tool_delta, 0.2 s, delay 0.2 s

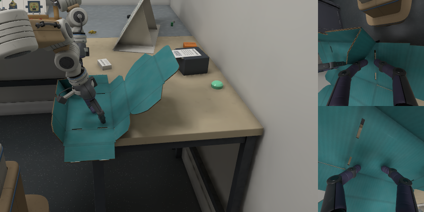R -169 617 949, 28 94 20, -56 -1 83, 49, tips 0 -33 146, 0 33 147. L -253 598 1107, 7 90 -43, -15 44 89, 13, tips 0 15 146, 0 -15 147. Base. Camera 636, 2 52 85, 100 -5 0

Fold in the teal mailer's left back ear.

R506499514501501499511t500494502i500505502 L453566467514499500499t500500500i500501500 B500500500
